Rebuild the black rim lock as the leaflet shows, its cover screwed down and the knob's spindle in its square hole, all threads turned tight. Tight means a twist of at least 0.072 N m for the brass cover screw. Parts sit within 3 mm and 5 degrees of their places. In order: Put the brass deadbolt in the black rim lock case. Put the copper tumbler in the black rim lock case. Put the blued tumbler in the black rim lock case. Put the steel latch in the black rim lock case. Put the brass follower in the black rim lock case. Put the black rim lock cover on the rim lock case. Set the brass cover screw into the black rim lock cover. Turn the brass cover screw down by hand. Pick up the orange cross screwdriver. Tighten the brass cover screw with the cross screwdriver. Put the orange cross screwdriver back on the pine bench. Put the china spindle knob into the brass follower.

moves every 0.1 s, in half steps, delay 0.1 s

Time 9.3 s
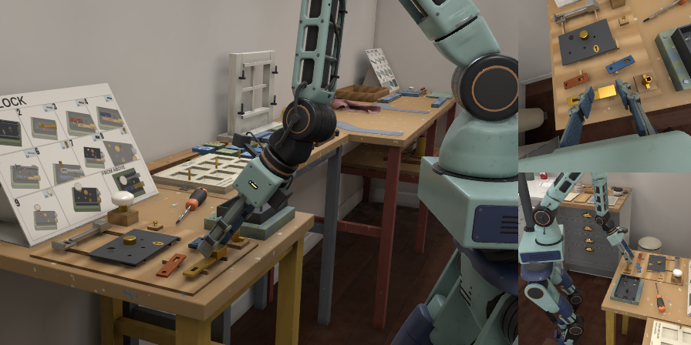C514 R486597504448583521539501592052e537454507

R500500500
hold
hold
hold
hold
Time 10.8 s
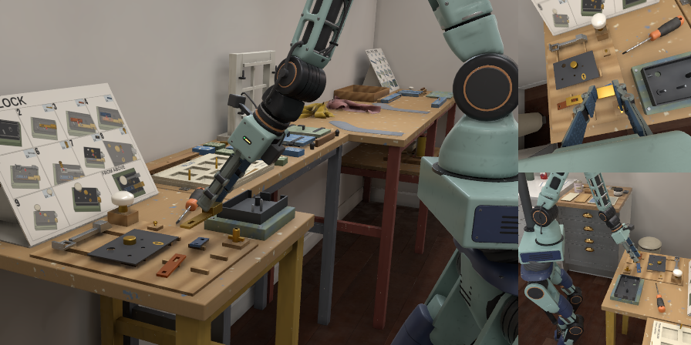C514 R484583526449583521540501592037e554444514

R541496618
R542496602502500501500
R541496589
R541496582502502501500
R545498584502504501500
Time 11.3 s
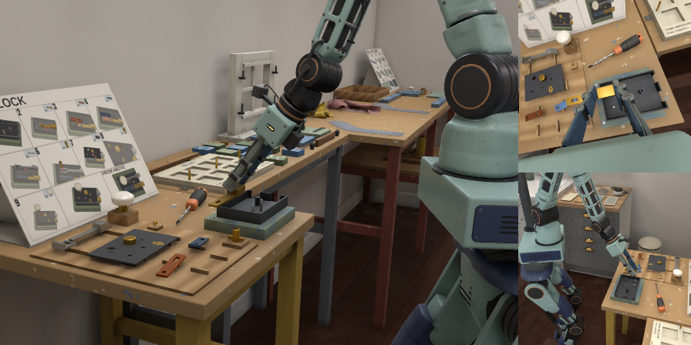C514 R495582556448582522540500592037e569445536

R550498588
R553496584
R557496579
R555500566
R551504548502502501500
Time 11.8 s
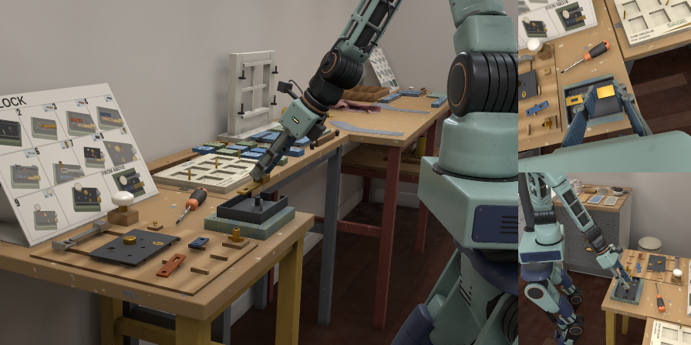C514 R507581576448582523541500591037e587448550

R540510518
R533516490e535516521
R521514482e524514517
R510508491e510508508
Re502502501
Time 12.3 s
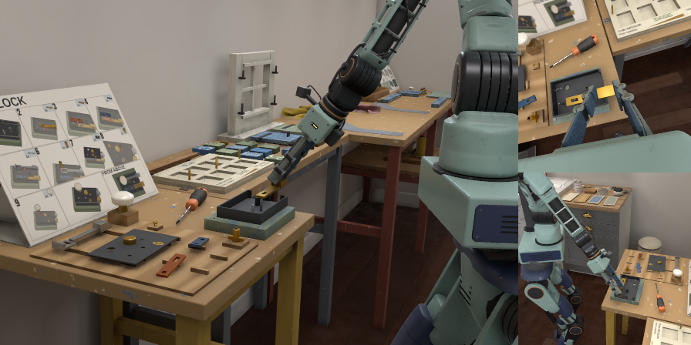C514 R516584578447582524542500591037e599453557

hold
R500498500
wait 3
R496502501498498499500
R492506499497496497500
R491506501495496496500e494506506
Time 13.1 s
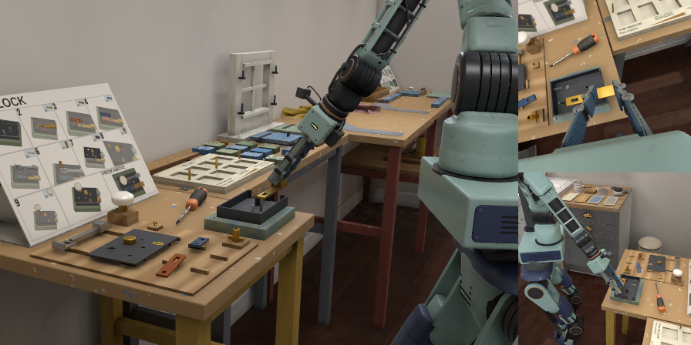C514 R515585578448582523541500591037e598453557

R491506501
R496506501498498499500
R498508499
R500510500
R500510500e509516516
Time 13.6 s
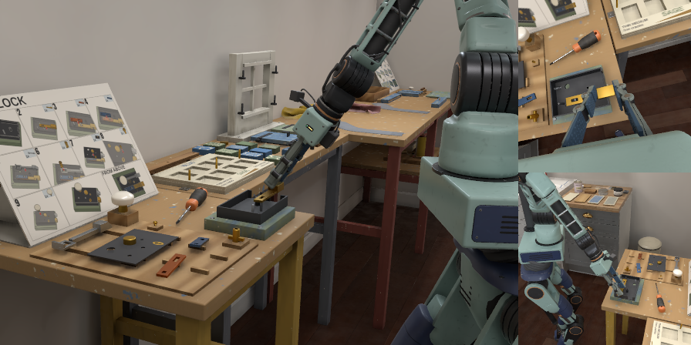C514 R514587578449584520539502592037e597454559

R501510498e511516517
R503508499e508514513
R501510498e507514515
R500510500498500499500e505514515
R500510500e506514513
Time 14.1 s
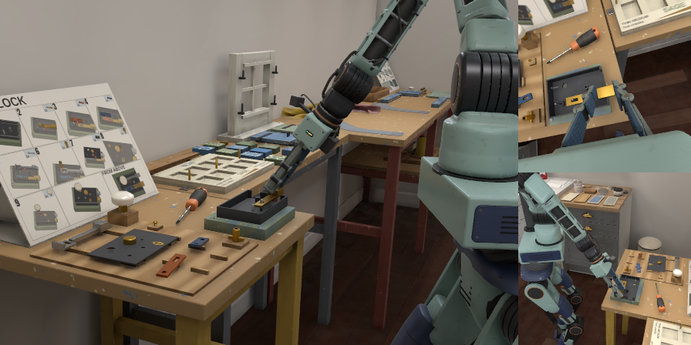C514 R513590578449583520539502592037e599458563

R502510501
R502510501
R503510499e508516513
R503508499e510516514
R503508499e508516513
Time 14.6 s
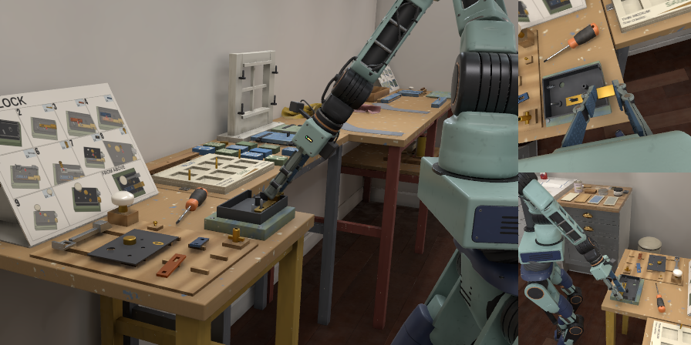C514 R513593578449583520539502592037e602463568

R503508499e504512508
R500498500e496494494
Re490490492
hold
hold
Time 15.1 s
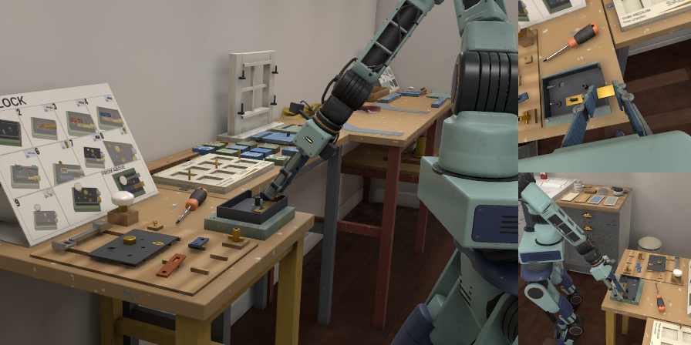C514 R513593578449584520539502592037e602464568

hold
hold
R500500500500500500510
R500500500499500502508
hold
R500500500500500500500
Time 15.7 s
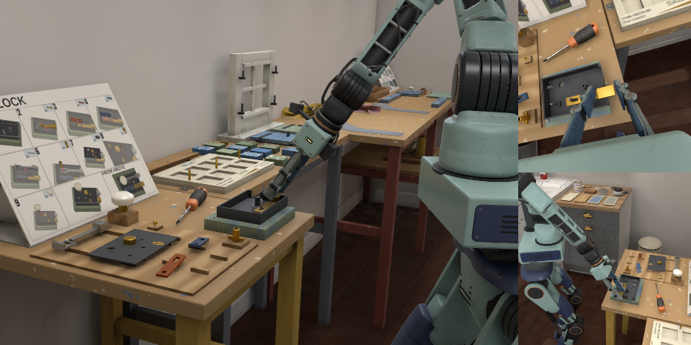C514 R513593578448583520539503592046e603464569

R501494498
R500478500
R495464490503496497500e490460462
R481460464507488492500
R463466438509480486490
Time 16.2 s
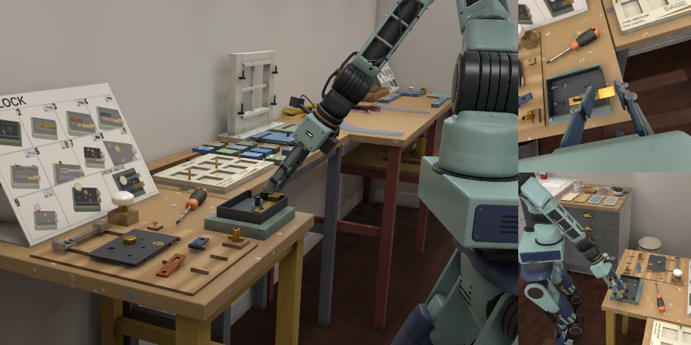C514 R513588577449584520538501592046e602459564

R452482419513474481500
R449494412517466476500e384456419
R449500410518462473500e391468417
R450500412516460472500e410480424
R454500414514458471500e426492440
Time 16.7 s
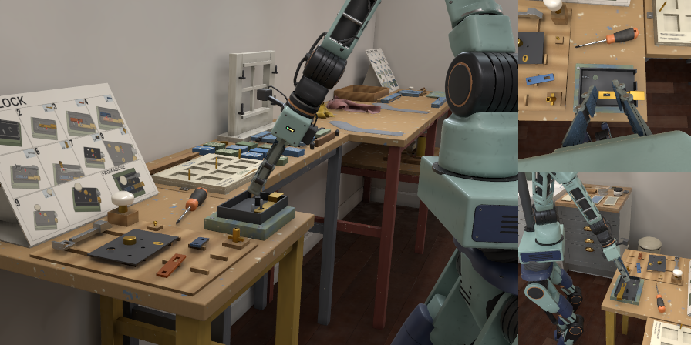C514 R500584554461590519507482598036e572446540

R455500416513456471500e443504469
R456502410511452468500e448522503
R452504407509448467500e444534520
R452502407508446467500e437544522
R452500407507446469500e428550517
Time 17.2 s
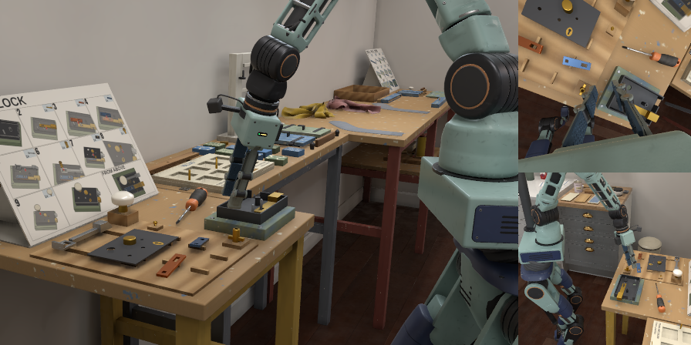C514 R489584533477596518464475590036e559450538

R451500404504446470500e422556511
R449500405502448471500e418560498
R449502410501452473500e420562486
R451502411500456477500e421562476
R453506416498462480500
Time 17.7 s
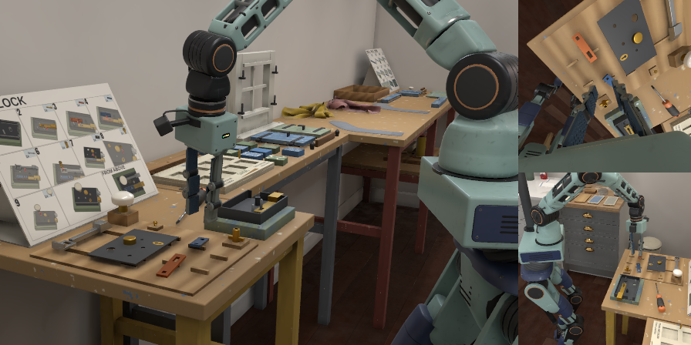C514 R476584508496599515421488560036e538465539

R460514428497470484500
R471528449498478489500
R482538472498486493500
R493534489499492497500
R499526497
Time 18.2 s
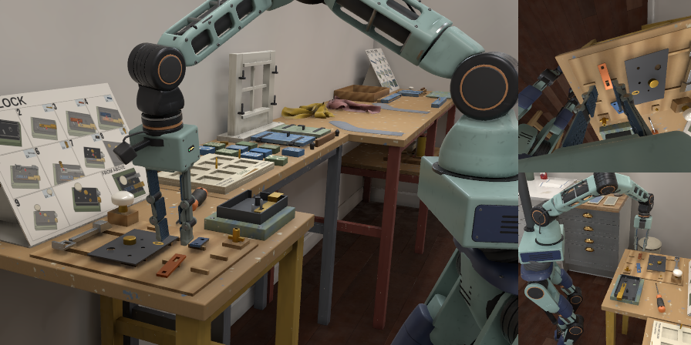C514 R467589491507599515407501537036e522479531

hold
R500504500499500502500
hold
hold
hold
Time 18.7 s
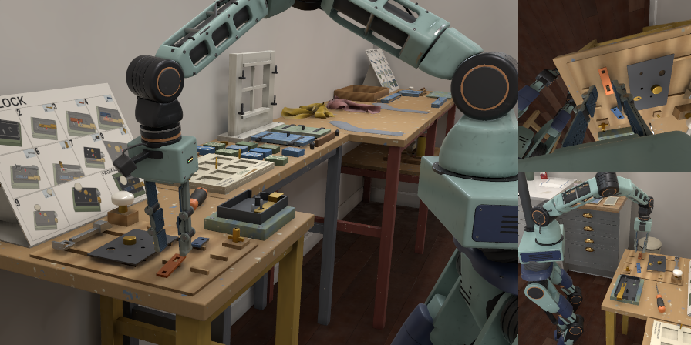C514 R467593491507599514407501536035e521481531

R497506501
R497514501
R496520501500498500500
R496520501e494516504
R497520501499498502500
R497520501
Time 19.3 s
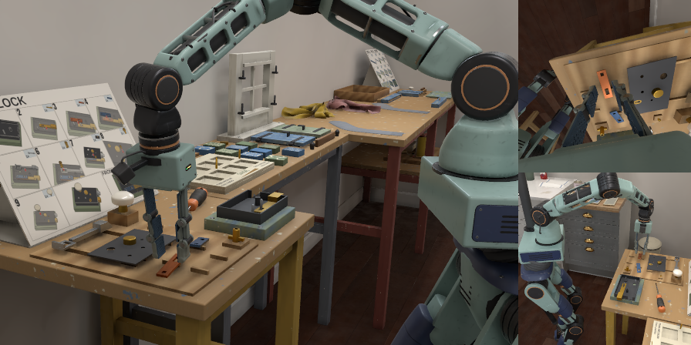C514 R466597491506599514406501535036e520484531

R497518501
R499516502
R501512503
hold
hold
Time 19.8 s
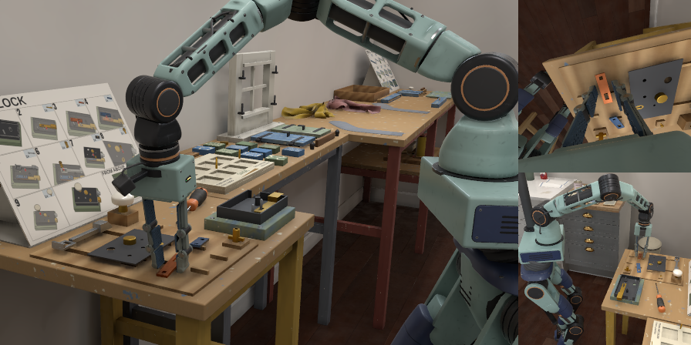C514 R466601492506599514406500534035e519486531

R500500500500500500474
hold
hold
hold
hold
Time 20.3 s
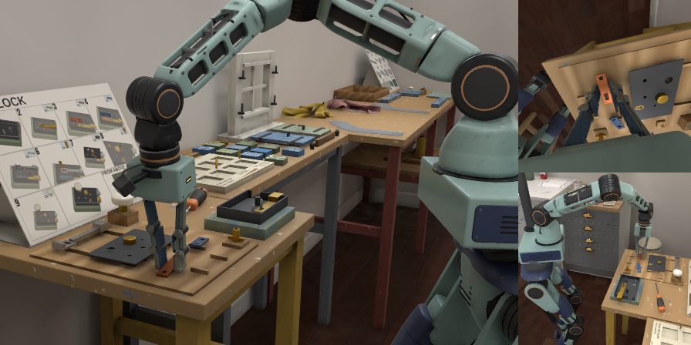C514 R466601492506599514406500534021e519486531

hold
hold
hold
R500488500
R500470500
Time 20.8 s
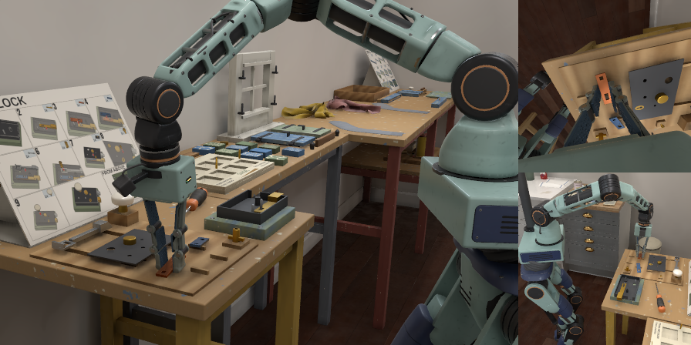C514 R466601492506599514406500534020e519486531

R506446508497500501500
R514434522e535458527
R529442549496502501500e550456545
R542464572496504501500e560458557
R552482586496504501500e566464564
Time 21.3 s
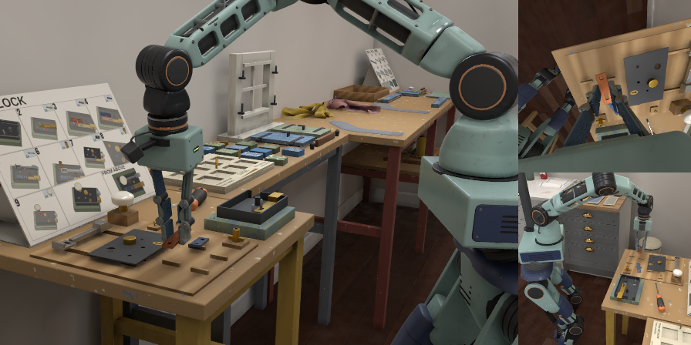C514 R470588499504599512406500535020e530475540

R553492589496502501500
R553498589493504502500
R553500591493504502500
R553498591493504502500
R553498589495504502500e574488548
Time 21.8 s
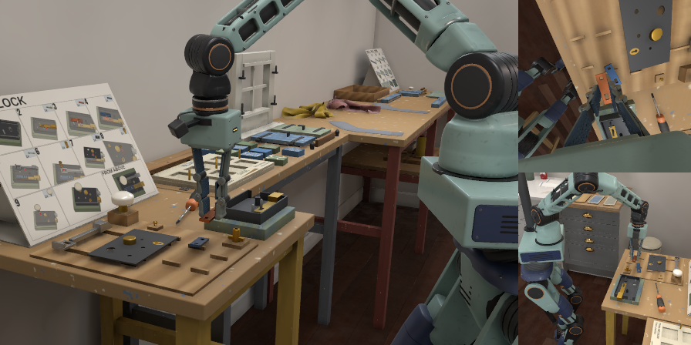C514 R484586523502600506408499538020e550467555

R553498589496504501500e577492546
R553498589496502501500e575494539
R549500583496502501500e569496533
R545500575497502501500e563498526
R538504560498502499500
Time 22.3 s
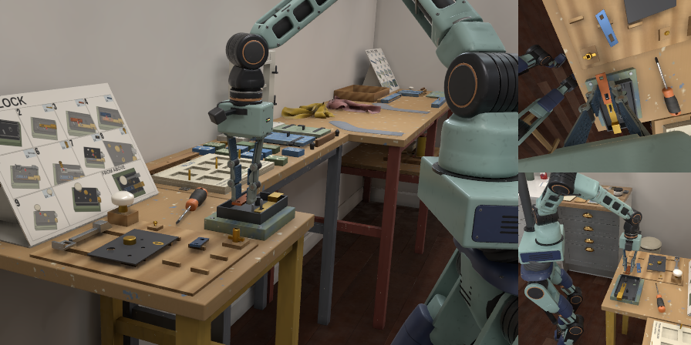C514 R498586547500600501409500541020e570466565

R528508546498502499500
R515514529
R506516513
R501512503
hold
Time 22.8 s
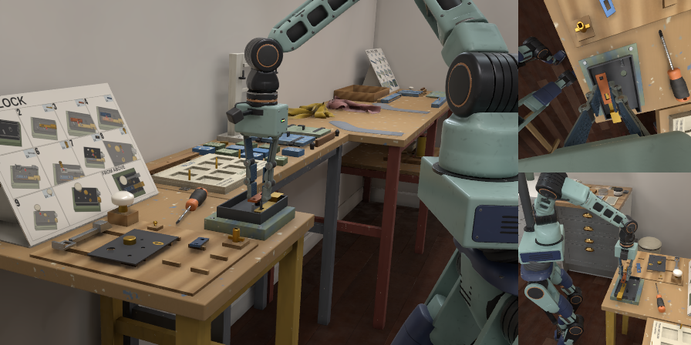C514 R503588556500600499409500542020e574467568

hold
R500498500
hold
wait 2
R499500502499498502500
R498502506501496504500
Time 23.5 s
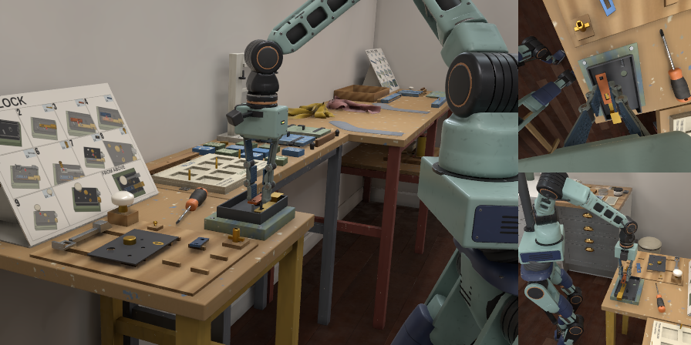C514 R503589556499600500409500541020e574467568

R498506506501496504500
R497508503
R499510502
R500510500
R500510500
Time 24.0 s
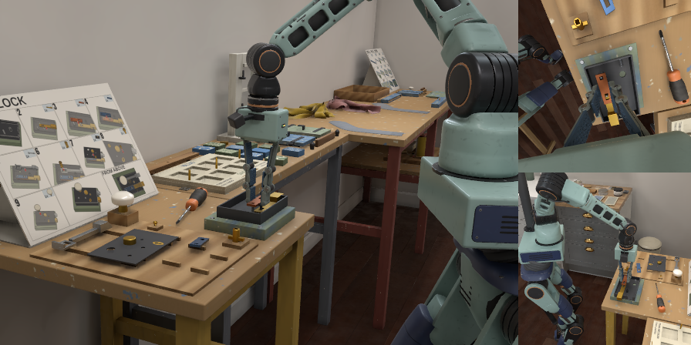C514 R502591557498600500408498540020e574468569

R500510500
R500510500
R500510500
R500510500
R500508500
